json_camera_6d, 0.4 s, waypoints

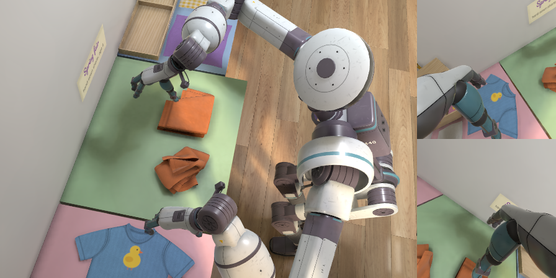R -190 -157 1689, -6 52 85, -99 -14 2, 119, tips 21 -14 152, 30 130 154, 6 130 155. L -101 276 1427, -6 52 85, 99 14 -2, 119, tips 21 14 152, 30 -130 154, 6 -130 154. Base. Camera 2389, 6 -52 -85
{"right": {"position": [-0.190, -0.157, 1.689], "rotation": [-0.125, 0.844, -0.522, -0.990, -0.138, 0.015], "gripper": 0.119, "thumb": [0.021, -0.014, 0.152], "index": [0.030, 0.130, 0.154], "middle": [0.006, 0.130, 0.155]}, "left": {"position": [-0.101, 0.276, 1.427], "rotation": [0.125, -0.844, 0.521, 0.990, 0.137, -0.017], "gripper": 0.119, "thumb": [0.021, 0.014, 0.152], "index": [0.030, -0.130, 0.154], "middle": [0.006, -0.130, 0.154]}, "base": [0.000, 0.000, 0.000]}

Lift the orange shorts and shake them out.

{"right": {"position": [-0.190, -0.157, 1.689], "rotation": [-0.126, 0.844, -0.522, -0.990, -0.138, 0.015], "gripper": 0.119, "thumb": [0.021, -0.014, 0.152], "index": [0.030, 0.130, 0.154], "middle": [0.006, 0.130, 0.155]}, "left": {"position": [-0.101, 0.276, 1.427], "rotation": [0.126, -0.844, 0.521, 0.990, 0.137, -0.017], "gripper": 0.119, "thumb": [0.021, 0.014, 0.152], "index": [0.030, -0.130, 0.154], "middle": [0.006, -0.130, 0.154]}, "base": [-0.033, 0.061, -0.041]}
